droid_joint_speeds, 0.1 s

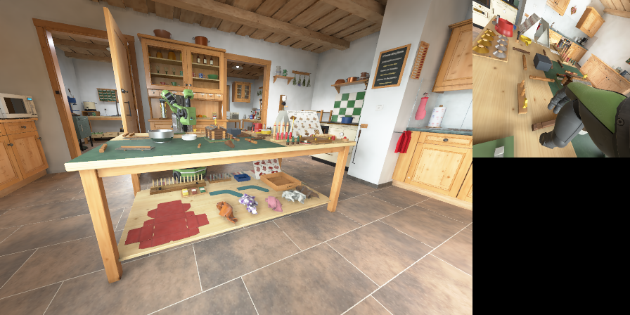R joints -36 136 60 56 122, 570 -450 932, 0 8 -100, 91 41 3, 50, tips 15 15 124, 23 80 126, 6 79 125, -10 40 66. Torso joints 428. Base. Camera 1977 -1369 988, -60 76 -27, 78 62 2

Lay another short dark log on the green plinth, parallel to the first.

[-0.05, 0.00, -0.05, 0.02, -0.01, 0.48, 0.000, 0.000, 0.000, 0.000, 0.000, 0.000, 0.000, 0.000, 0.000, 0.000, 0.000, 0.000, 0.000, 0.005, 0.000, 0.06]
